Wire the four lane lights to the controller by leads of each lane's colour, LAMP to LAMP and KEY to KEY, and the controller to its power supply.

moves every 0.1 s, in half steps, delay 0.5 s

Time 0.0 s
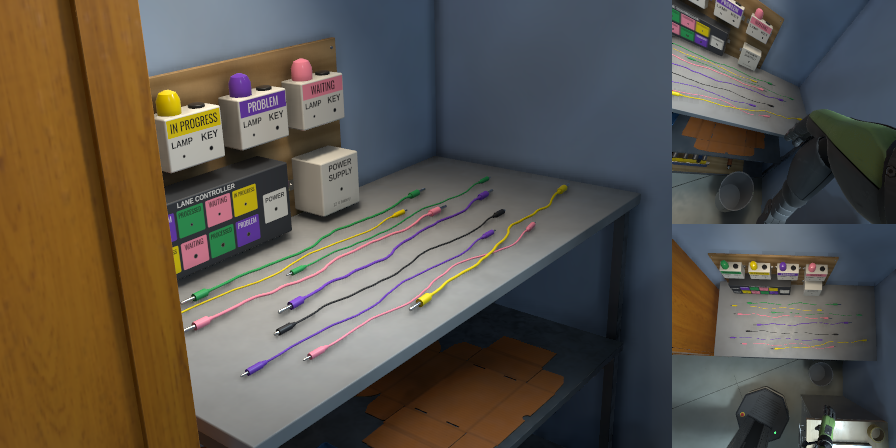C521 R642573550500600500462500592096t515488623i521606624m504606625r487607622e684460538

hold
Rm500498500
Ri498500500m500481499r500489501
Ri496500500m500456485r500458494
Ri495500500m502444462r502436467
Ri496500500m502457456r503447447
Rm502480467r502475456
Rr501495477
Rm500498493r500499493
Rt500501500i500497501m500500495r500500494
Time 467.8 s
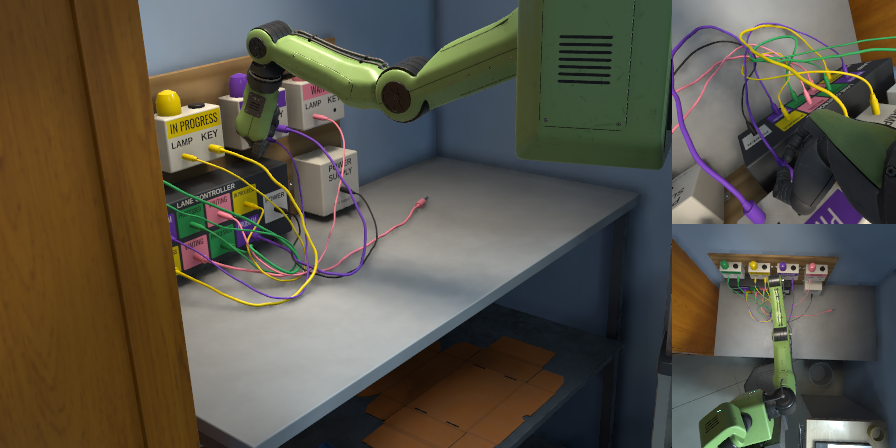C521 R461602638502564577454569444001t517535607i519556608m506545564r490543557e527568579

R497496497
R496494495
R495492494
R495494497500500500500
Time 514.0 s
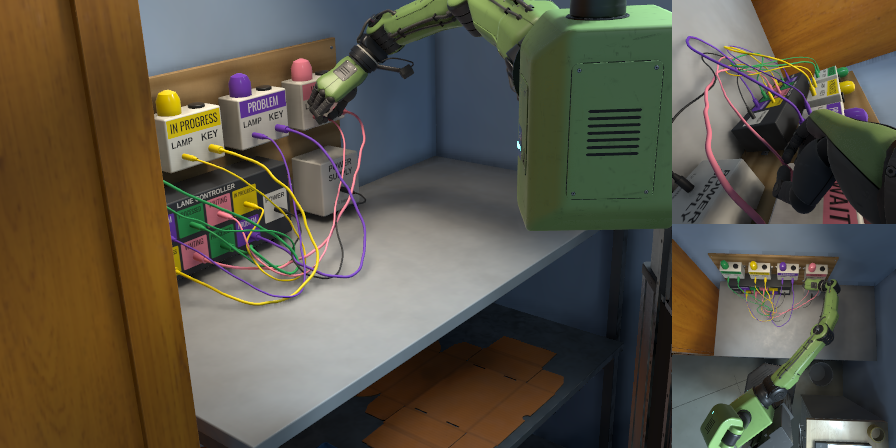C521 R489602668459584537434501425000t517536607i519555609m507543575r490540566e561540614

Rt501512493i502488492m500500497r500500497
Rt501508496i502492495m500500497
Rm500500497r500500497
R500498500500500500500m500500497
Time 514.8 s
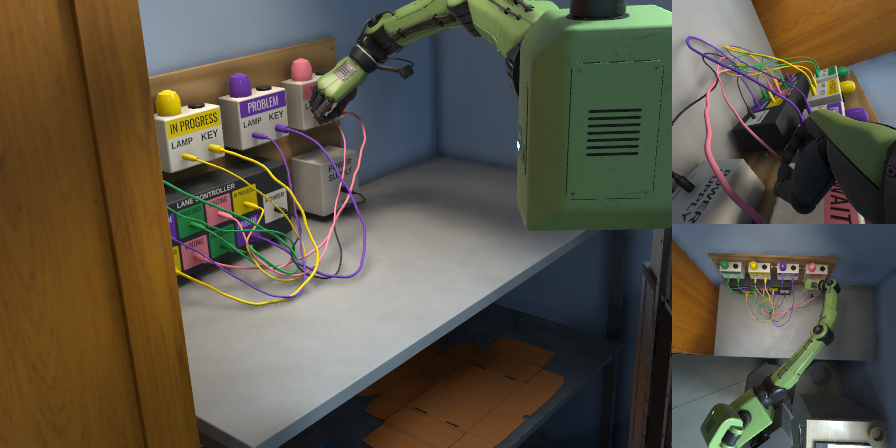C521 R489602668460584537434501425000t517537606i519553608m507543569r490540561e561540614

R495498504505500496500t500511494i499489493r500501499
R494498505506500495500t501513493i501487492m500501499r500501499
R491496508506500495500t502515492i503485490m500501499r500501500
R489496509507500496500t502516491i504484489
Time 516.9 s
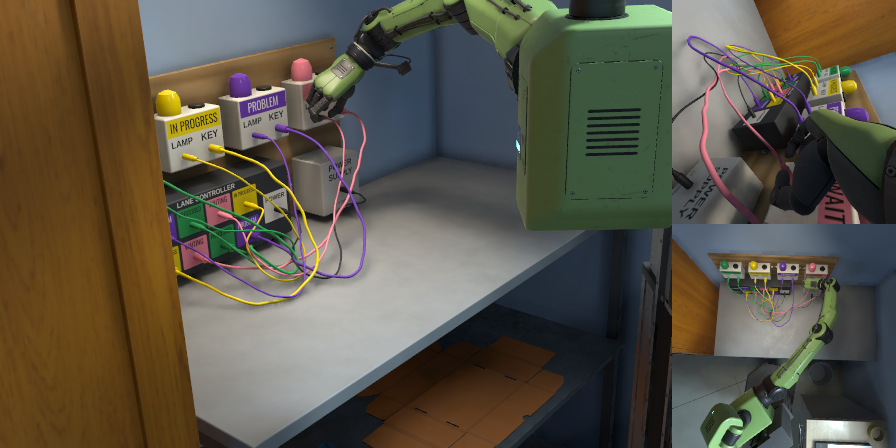C521 R488600669461584537435503424012t517528606i517567608m507544573r490540565e559539614

R514476473486490496500
R510486484490494498500
hold
hold
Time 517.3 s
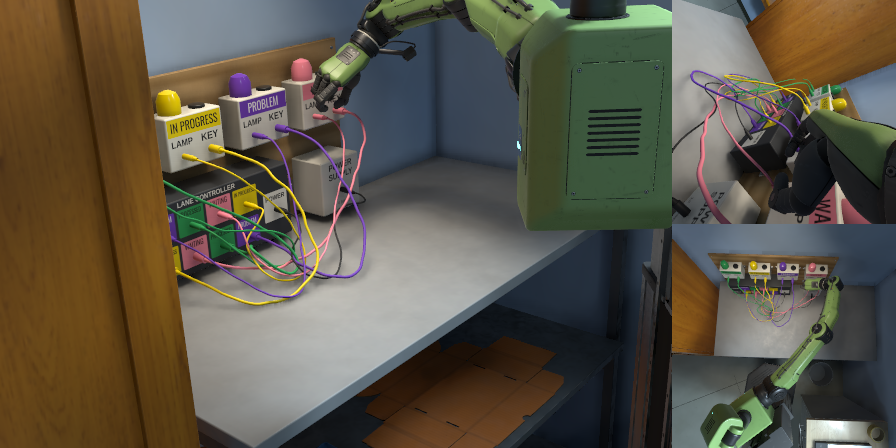C521 R492594662460589522442494418014t517527607i517567608m507544574r490540566e559538614

hold
hold
hold
R500502500
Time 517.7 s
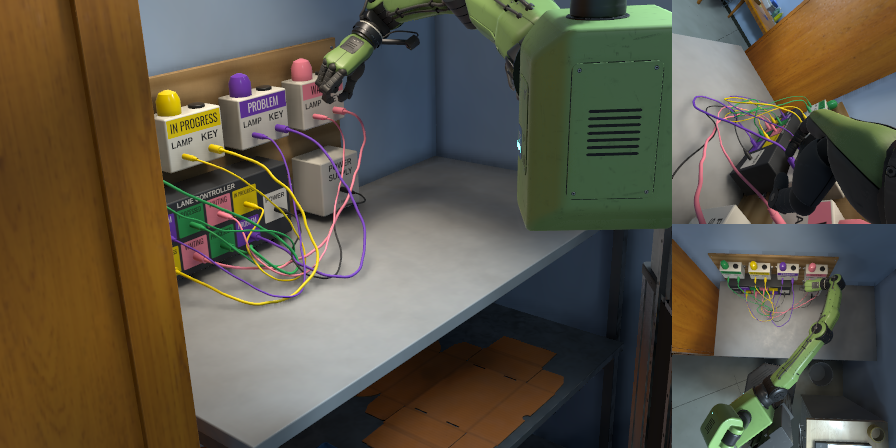C521 R494590657461591512448488416013t517527607i517567608m507544574r490540566e558537614

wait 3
R487494482503486503500t499492501i499508500
R475488461508472506500t498486506i498517508
R465484446511462509500t498482514i498522518
R461482438511458509500t499483516
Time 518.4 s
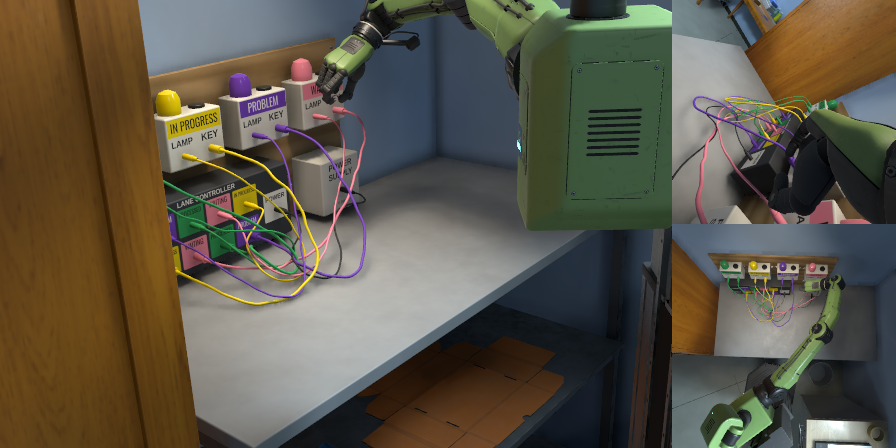C521 R494590657461591511447488416013t517527607i517567608m507544574r490540566e559537614

R456478429513454513500t502489511
R451476423516450516500t500495505
R449476417517448517500t500499501
R450476412518448519500t500499501
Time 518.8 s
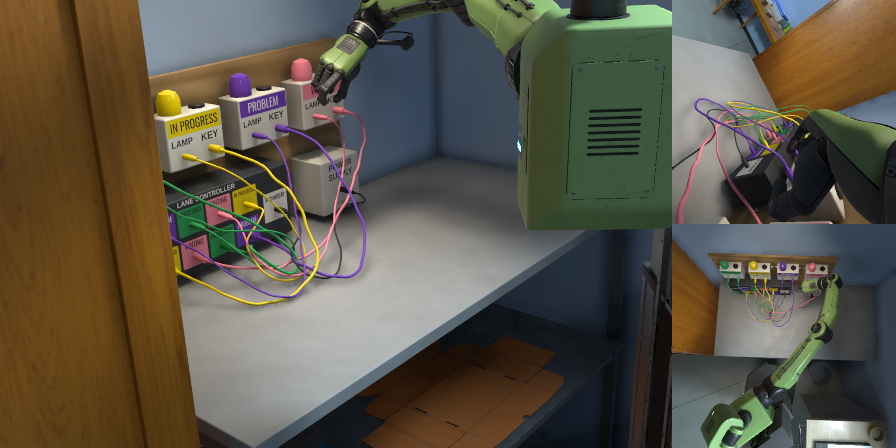C521 R491589652457590509459490409028t516517610i516578613m507544574r490540566e558535613

R450474409520448520500t499499500
R450472409521450522500
R451474411522452520500
R452474412525454521500
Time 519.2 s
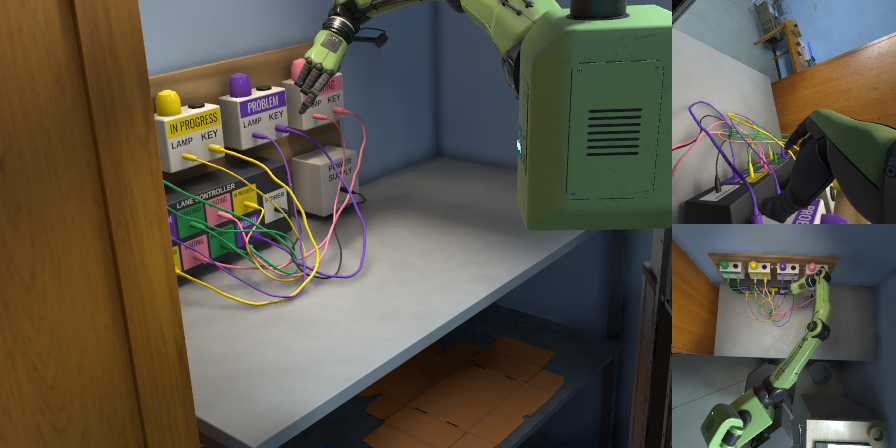C521 R481584636446584501494498400048t517504624i515590626m507544574r490540566e553529611

R455476418525456521500
R459478423525460518500
R466482432523466515500
R471484441520470512500
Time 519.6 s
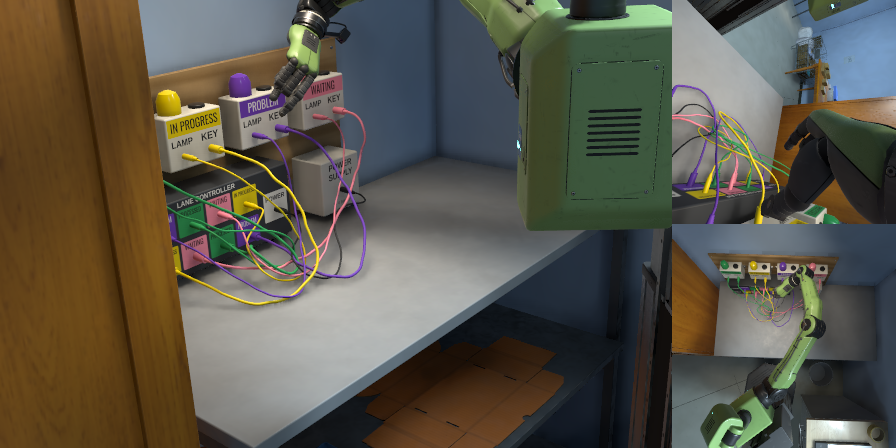C521 R471579619437577492526512404049t516503625i515590626m507544574r490540566e548520606

R477488454516474510500
R483490464515480508500
R490496479
hold
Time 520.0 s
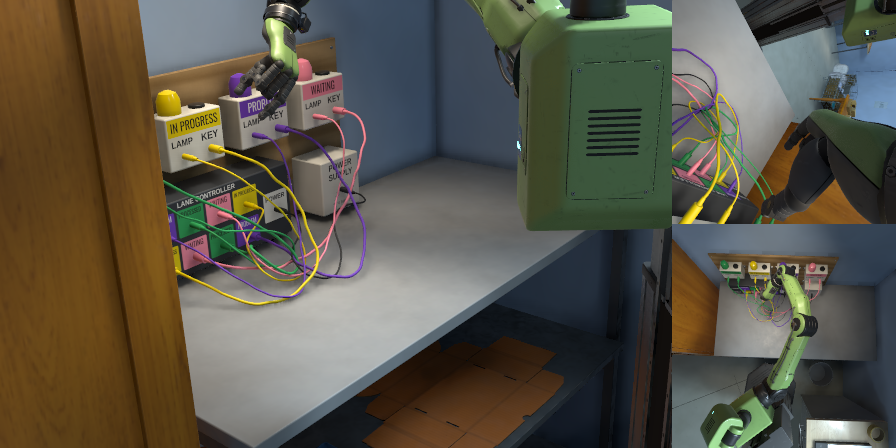C521 R459574599430570484554536424049t515503625i515590626m507544574r490540566e541509598

R503500500500500500500
hold
B500500501
B500500509
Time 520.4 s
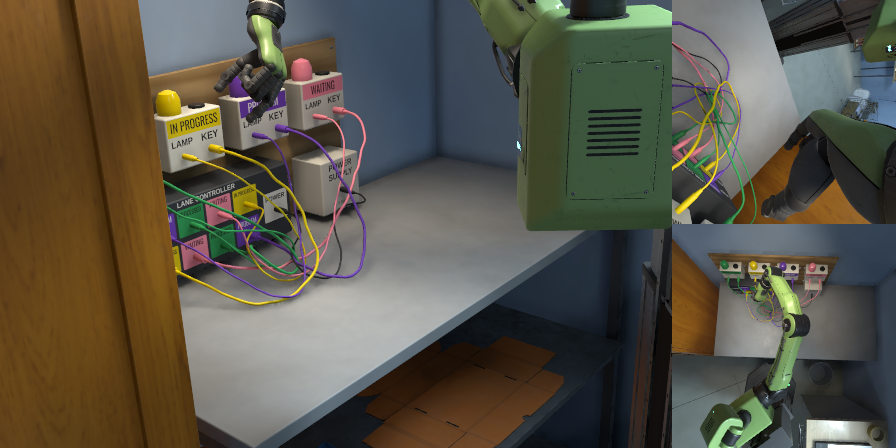C521 R455571590429567480563548439049t515503625i515590626m507544574r490540566e537503591

B500500525
R499500498 B500500543
R496500495 B500500557
B500500565
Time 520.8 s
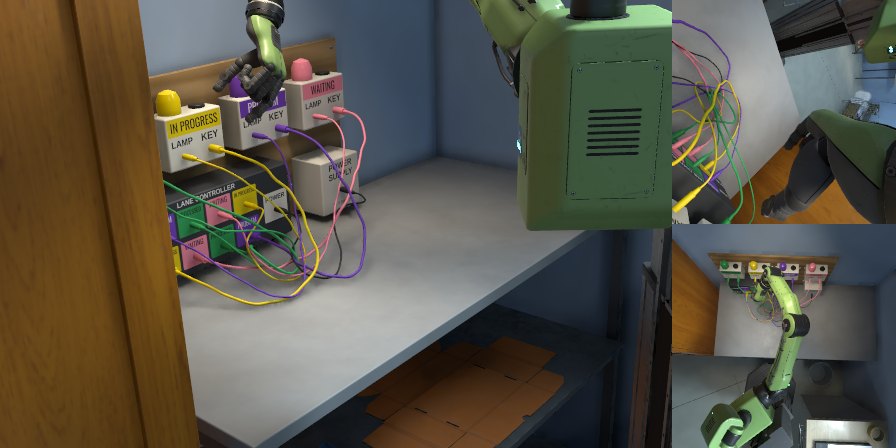C521 R455571590429567480563548439049t515503625i515590626m507544574r490540566e536502591

B500500569
B500500567
R502500499 B500500560
B500500548
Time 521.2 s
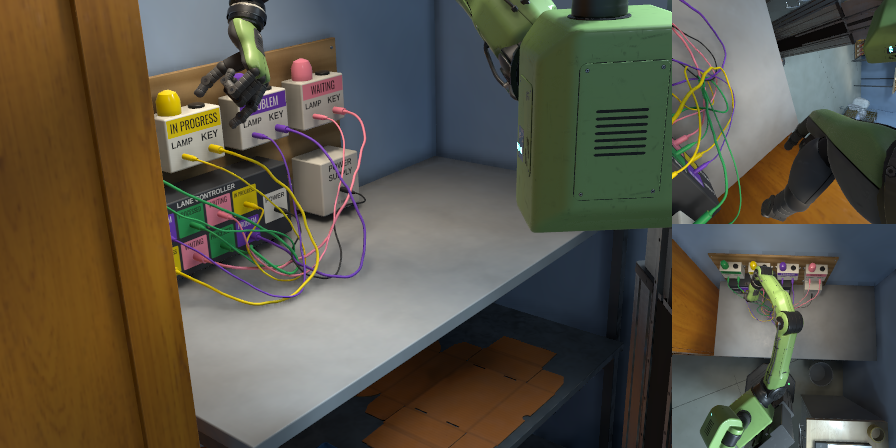C521 R447571578430567474568548444049t515503625i515590626m507544574r490540566e530502587

B500500533
R503498503 B500500516
R502498506
hold
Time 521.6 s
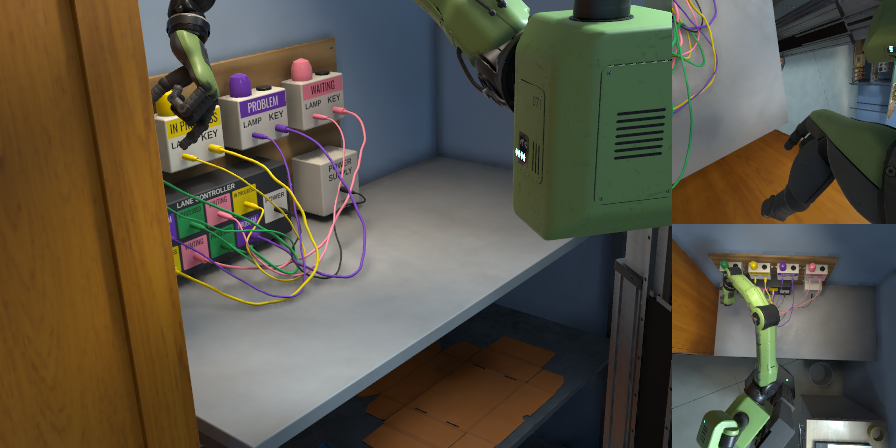C521 R431571548437567461577548459049t515503625i515590626m507544574r490540566e511502574

hold
hold
hold
R495502507497514497500t500503498i500496494
